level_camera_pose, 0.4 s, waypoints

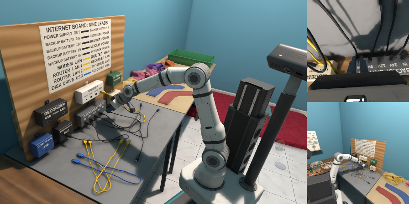R -201 639 1052, -59 77 26, -41 0 -91, 11. Base. Camera 1457, 5 47 88, 100 -10 0
R450660513441577526459500409011 B500500500

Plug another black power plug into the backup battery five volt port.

R449660513442577526459500409000
